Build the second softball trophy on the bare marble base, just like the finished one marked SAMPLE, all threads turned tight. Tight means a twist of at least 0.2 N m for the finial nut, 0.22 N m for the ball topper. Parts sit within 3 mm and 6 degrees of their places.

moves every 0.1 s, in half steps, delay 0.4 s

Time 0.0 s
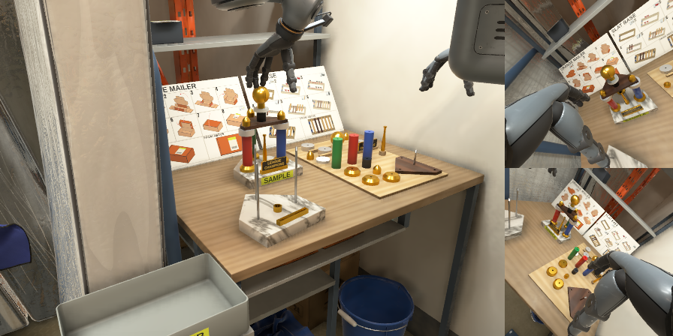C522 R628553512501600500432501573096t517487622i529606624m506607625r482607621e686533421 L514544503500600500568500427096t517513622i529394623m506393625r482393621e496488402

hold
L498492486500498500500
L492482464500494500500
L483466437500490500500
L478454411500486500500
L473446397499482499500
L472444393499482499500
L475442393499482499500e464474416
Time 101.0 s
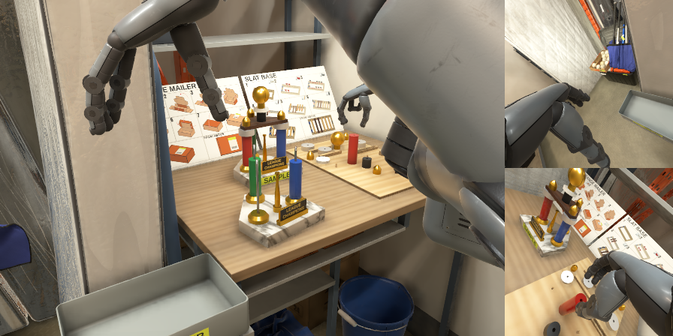C522 R581587562498600502419497559047t517515623i526579625m506578625r487540566e671529490 L476524354500600500600500506096t517513622i529394623m506393625r482393621e537520286

hold
R500518500
R497538500
R499546499
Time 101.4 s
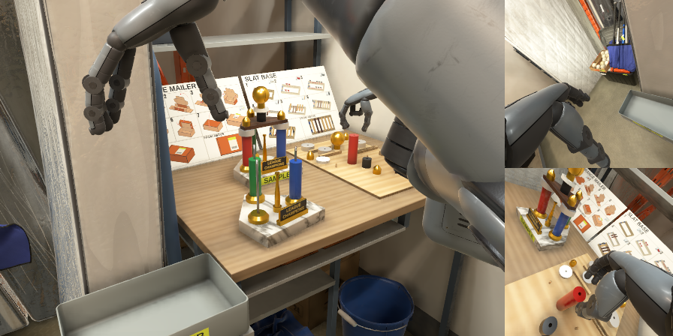C522 R583591564498600502419497559047t517515623i526579625m506578625r487540566e670531491 L476524354500600500600500506096t517513622i529394623m506393625r482393621e537520286

R500540500
R500522500
hold
hold
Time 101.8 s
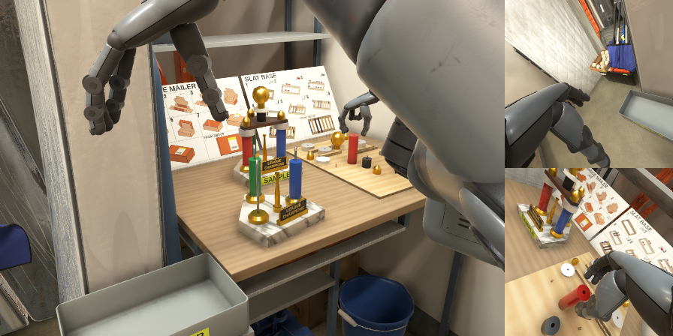C522 R582595564498600502419497559047t517515623i526579625m506578625r487540566e670533491 L476524354500600500600500506096t517513622i529394623m506393625r482393621e537520286

Rt500503500i500497500m500497500
R500500500t500505500i500495500m500495500
Rt500505500i499495500m500495500
Rt500504500i499494500m500495500
Rt500504500i499494500m500495500
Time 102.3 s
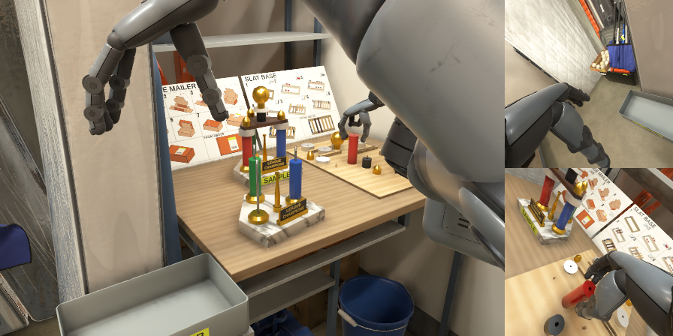C522 R582600563498600502419497559047t517515623i526579625m506578625r487540566e670535491 L476524354500600500600500506096t517513622i529394623m506393625r482393621e537520286

Rt500504500i499494500m500495500
Rt500504500i499494500m500495500
Rt500504500i499494500m500495500
Rt500504500i500496500m500495500
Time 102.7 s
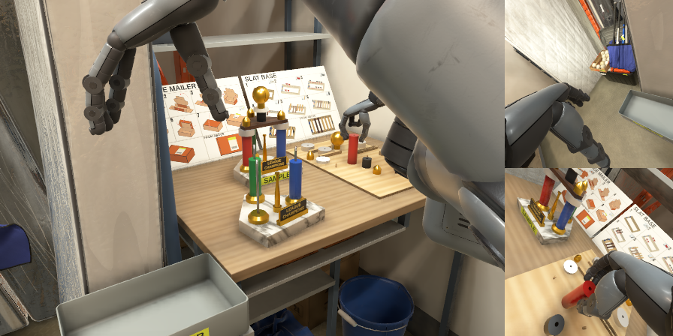C522 R582600564498600502419497559037t517520623i526573625m506573625r487540566e670535491 L476524354500600500600500506096t517513622i529394623m506393625r482393621e537520286

Rt500499500i500499500m500495500
Rt500505499i500495499m500498499
Rt501513497i499492498m500495498r500500498
Rt502518496i499491497m500495497r500500497
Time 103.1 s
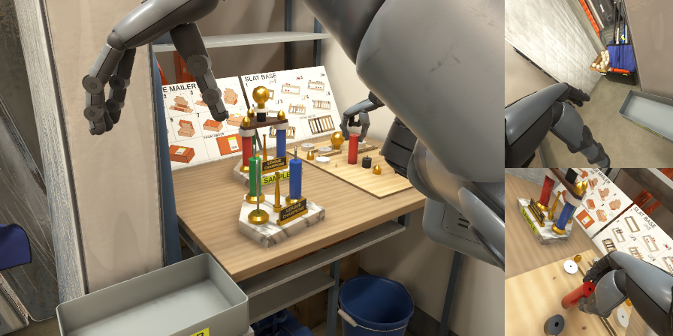C522 R582600564498600502419497559026t517523624i525566625m506566625r487540566e670535491 L476524354500600500600500506096t517513622i529394623m506393625r482393621e537520286

hold
R500496500i499490497m500493497r500500497
R499474499r500500497
R493448495
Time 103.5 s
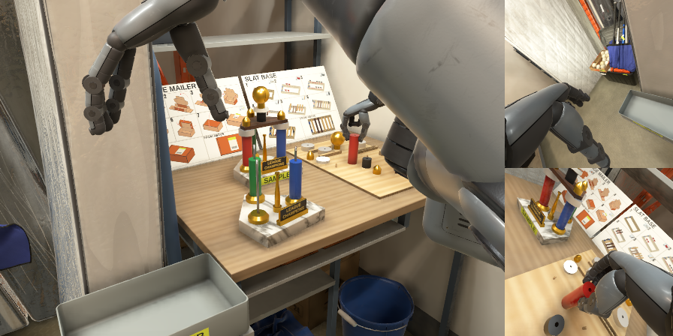C522 R582600564498600502419497559024t516523624i525565625m506564625r487540566e670535491 L476524354500600500600500506096t517513622i529394623m506393625r482393621e537520286

R471436475r500500497
R443434450
R421444432
R407456420t502518495i499489497r500501498
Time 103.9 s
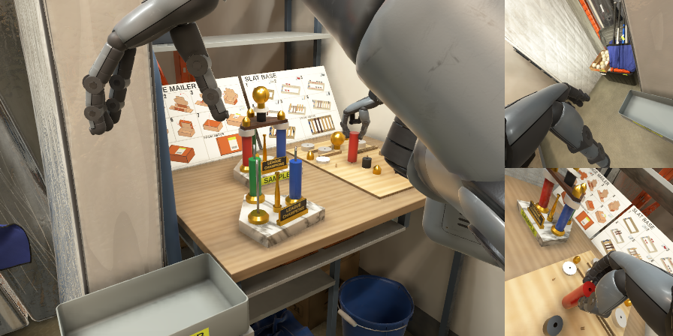C522 R582597564498600503419497559023t516525624i525565625m506564624r487540562e670534491 L476524354500600500600500506096t517513622i529394623m506393625r482393621e537520286

R400462415t502521494m500492497e461514522
R403462415t503522494i499487497m500491497r500501498e452514525
R406464413i499487496r500501499
R409464410r500501499
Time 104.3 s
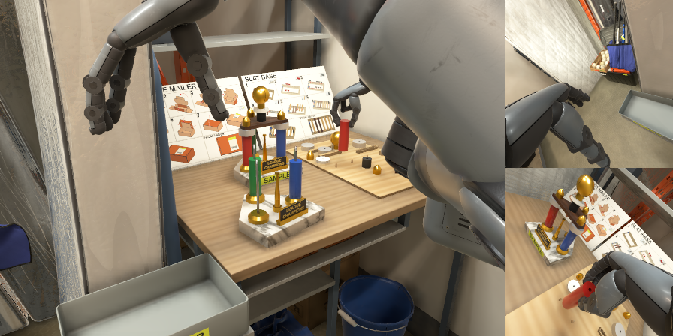C522 R569584552498600503419497559023t516525624i525565625m506564624r487540559e668532492 L476524354500600500600500506096t517513622i529394623m506393625r482393621e537520286

R412462407r500501499
R415462405
R419464401
R425464398e416502512
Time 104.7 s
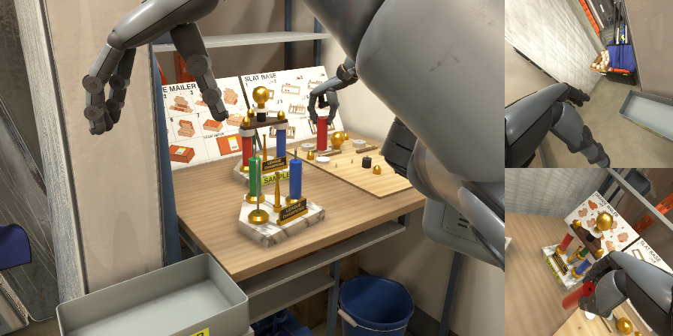C522 R547576533498600502419497559023t516525623i525564625m506564625r487542557e658536497 L476524354500600500600500506096t517513622i529394623m506393625r482393621e537520286

R429462394e412490508
R432462391 Le500500500
R434464390
R435462388
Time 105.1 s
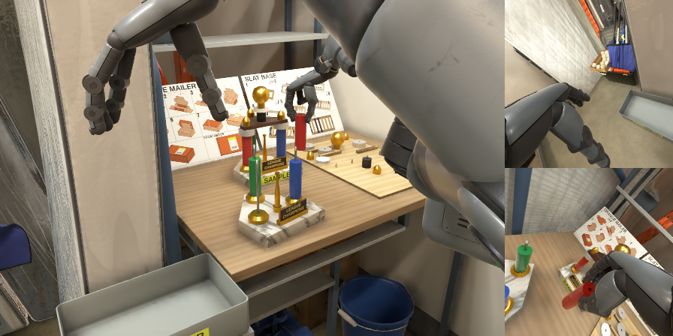C522 R529568512498600502419497559023t516525624i525564625m506564625r486543556e642540502 L476524354500600500600500506096t517513622i529394623m506393625r482393621e537520286

R439464390
R443466397
R452472416499500501500
R467482441
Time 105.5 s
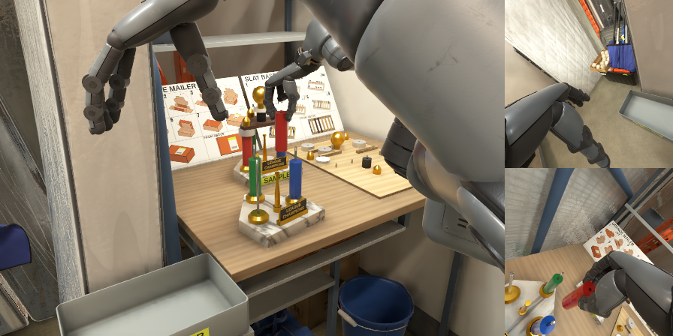C522 R514560488498600502419497559022t516525624i525564625m506564625r486543556e621537502 L476524354500600500600500506096t517513622i529394623m506393625r482393621e537520286

R484490471
hold
hold
R501500501
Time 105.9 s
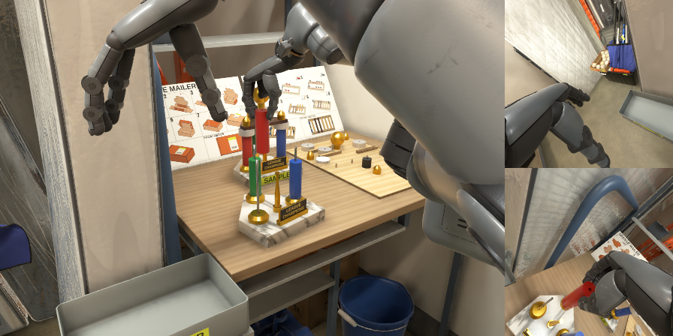C522 R502554468498600501419498559022t516525624i525564625m506564625r486543556e601534497 L476524354500600500600500506096t517513622i529394623m506393625r482393621e537520286

R500500497
R495502483
R493506471499500501500
R494510476
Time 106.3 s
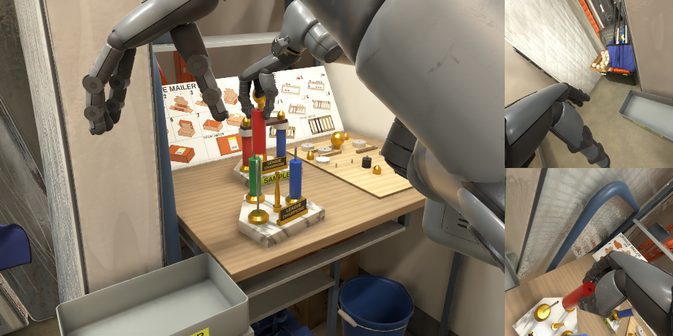C522 R501553466498600501419498559022t516525624i525564625m506564625r486543556e598533495 L476524354500600500600500506096t517513622i529394623m506393625r482393621e537520286

R498512486
R500512497
R500512500
hold
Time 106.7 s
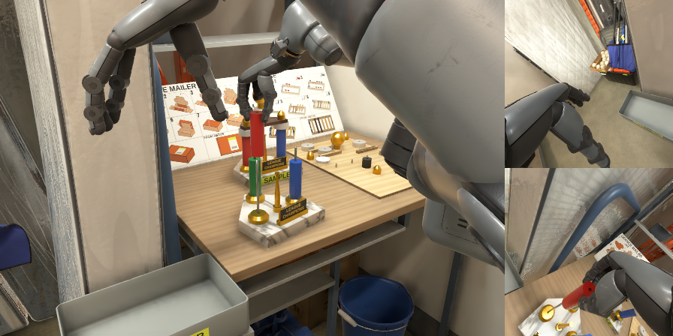C522 R500554462497600501419497559022t516525624i525564625m506564625r486543556e596533494 L476524354500600500600500506096t517513622i529394623m506393625r482393621e537520286

hold
hold
R501524501
R501550501e510516505
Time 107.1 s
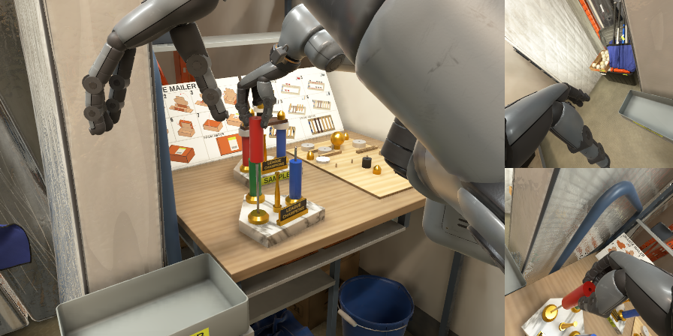C522 R500556461497600500419497559022t516525624i525564625m506564625r486543556e595534494 L476524354500600500600500506096t517513622i529394623m506393625r482393621e537520286

R501570501
R500578500
R501584499
R501582499
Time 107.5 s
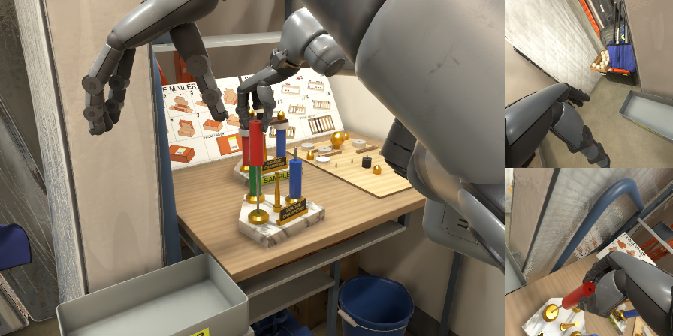C522 R500560461497600501419498559022t516525624i525564625m506564625r486543556e596535494 L476524354500600500600500506096t517513622i529394623m506393625r482393621e537520286

R500574500
R500566500
R501546501
R501528501e503508500
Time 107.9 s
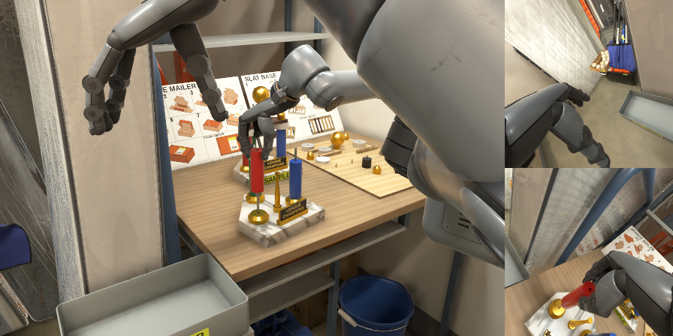C522 R500575461497600501419497559023t516525624i525564625m506564625r486543556e598543495 L476524354500600500600500506096t517513622i529394623m506393625r482393621e537519286

R500512500e501498501
hold
hold
Rt502511497i499493498m500496498
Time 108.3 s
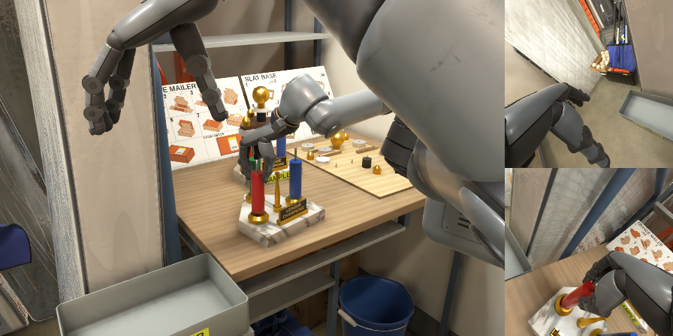C522 R500590461497600501419497559023t517525624i525564625m506563625r486543556e599550494 L476524354500600500600500506096t517513622i529394623m506393625r482393621e537519286

Rt499500500i500499500m500499500
Rt500499500i500501500m500501500
Rt500499500i500502500m500502500
Rt500499500i500502500m500502500
Rt500498500i500503500m500503500
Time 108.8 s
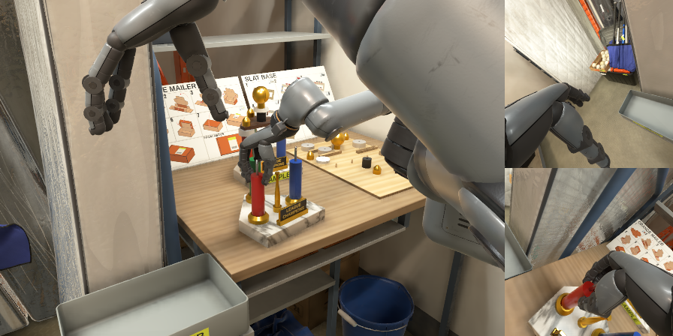C522 R500590461497600501419497559023t517524624i525565625m506564625r486543556e599549494 L476524354500600500600500506096t517513622i529394623m506393625r482393621e537520286

Rt500492500i501510499m500510500r500499504
Rt500491500i501512499m500512500r500499505
Rt500494500i501509500r500500506
Rt500498500i500504500r500499506
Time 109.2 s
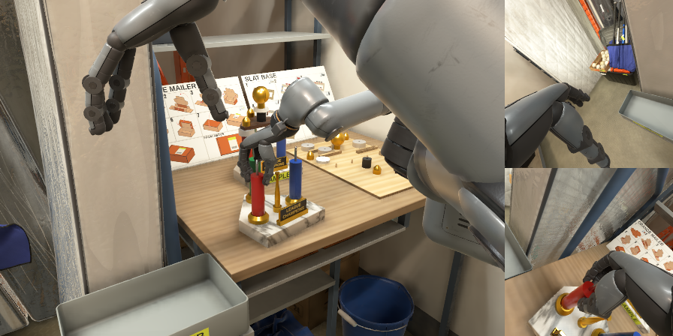C522 R500590461497600501419497559028t517522624i525567625m506566625r486543556e599549494 L476524354500600500600500506096t517513622i529394623m506393625r482393621e537520286

Rr500499505
hold
Rr500499502
hold
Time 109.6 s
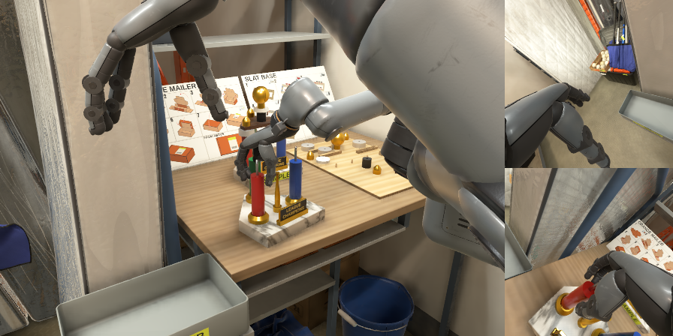C522 R500590461497600501419497559047t516515624i526579625m506578625r487542562e599549494 L476524354500600500600500506096t517513622i529394623m506393625r482393621e537520286

R500488500
R501464501
R501436501
R501410499
R501408499
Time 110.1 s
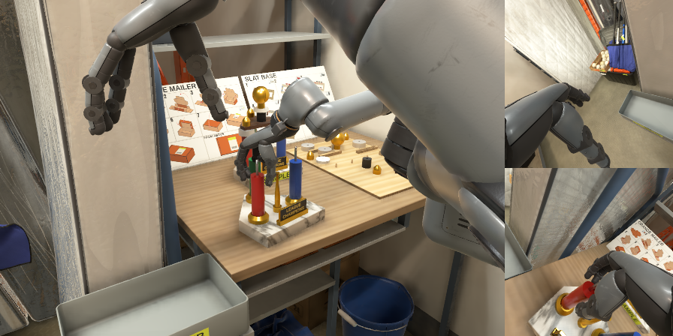C522 R500590461497600501419497559048t516515624i526579625m506578625r487540566e599549494 L476524354500600500600500506096t517513622i529394623m506393625r482393621e537520286

R500426500e492460500
R500454500
R500480500
hold
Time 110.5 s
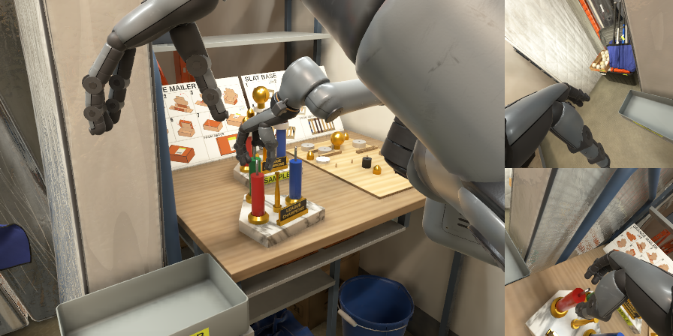C522 R500578461497600501419497559048t516515624i526579625m506578625r487540567e598544495 L476524354500600500600500506096t517513622i529394623m506393625r482393621e537520286

R500500500
hold
B504500500
B516500500
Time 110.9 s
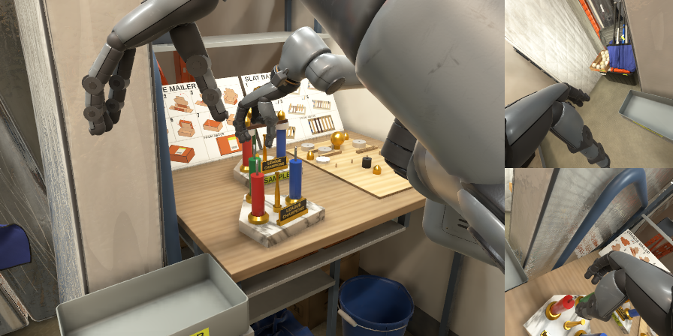C522 R500567461497600501419497559048t516515624i526579625m506578625r487540567e597539495 L476524354500600500600500506096t517513622i529394623m506393625r482393621e537520286

B531500501
B544500502
B551500502
B552500502
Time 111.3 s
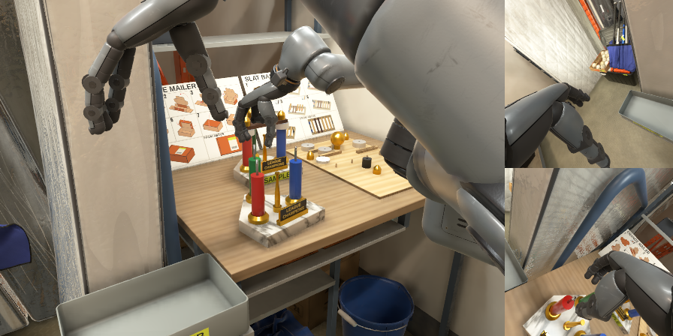C522 R500566461497600501419497559048t516515624i526579625m506578625r487540567e597539495 L476524354500600500600500506096t517513622i529394623m506393625r482393621e536520286

B545500502
B533500502
B516500502
hold
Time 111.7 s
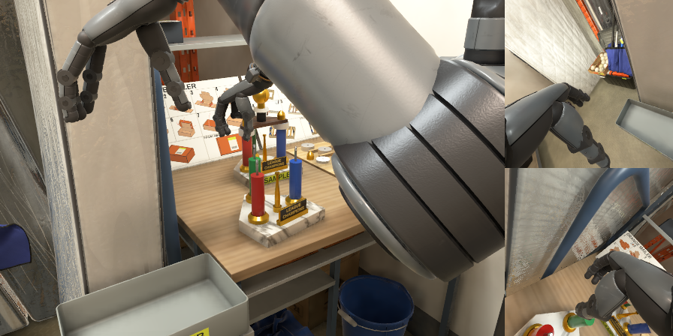C522 R485567476497600501419497559048t516515624i526579625m506578625r487540567e585539507 L461524369500600500600500506096t517513622i529394623m506393625r482393621e525520299

hold
hold
hold
hold
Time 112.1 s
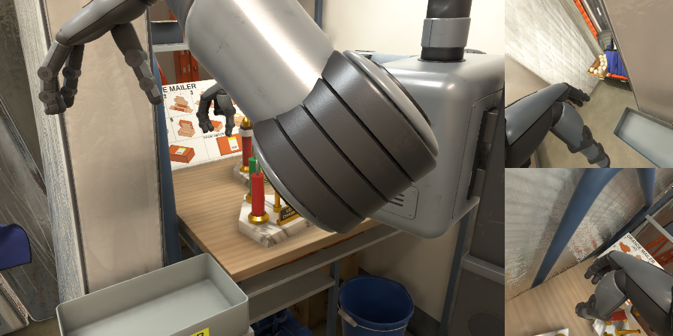C522 R476567485498600500419498559048t516515624i526579625m506578625r487540567e574539518 L453525377500600500600500506096t517513622i529394623m506393625r482393621e515520309

hold
hold
hold
hold
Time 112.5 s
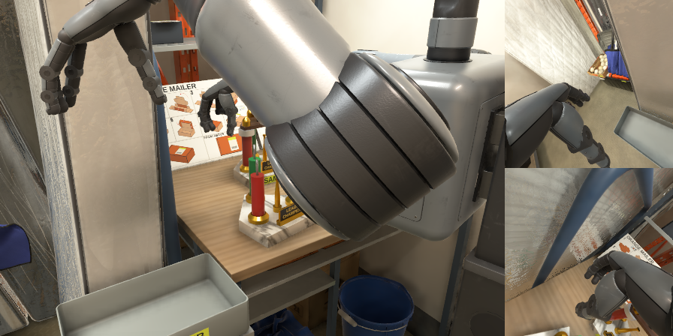C522 R477567483497600501419497558048t516515624i526579625m506578625r487540567e574539518 L454524376500600500600500507096t517513622i529394623m506393625r482393621e516520309

R504484507500502500500t500499500m500501500
R516472518500504500500t500494500i501506500m500507500
R542480543500510500500t500492500i501507500m500508500
R571500571500516500500
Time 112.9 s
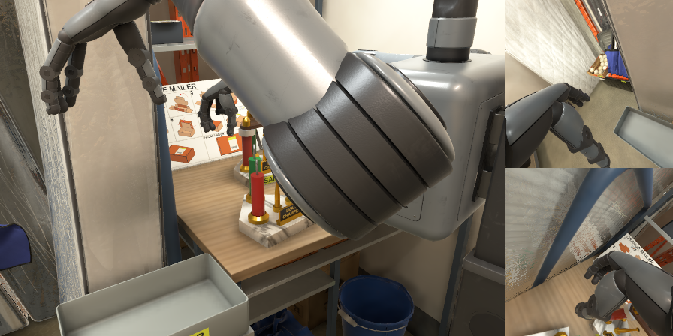C522 R477567483497600501419497559048t516515624i526579625m506578625r487540567e574539518 L454524376500600500600500506096t517513622i529394623m506393625r482393621e515520309

R586510587500520500500i500503500
R590514591499522499500e604502527
R588516590500524497500
R588516590500524497500
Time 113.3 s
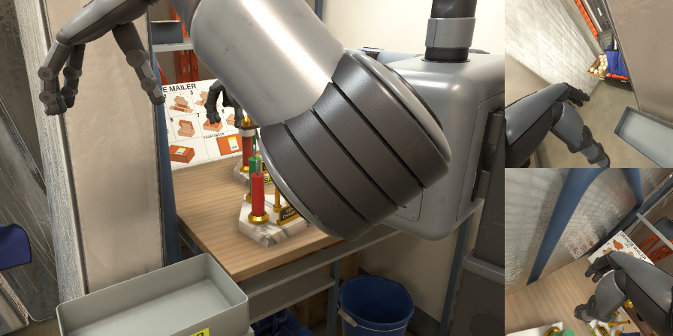C522 R484563490497600501422497563059t516509624i527585625m506585625r487540567e578538520 L454524376500600500600500506096t517513622i529394623m506393625r482393621e515520309

R588516590501522499500
R588516593501522499500
R588516593499522499500e604478486
R588516590499522499500e596470477
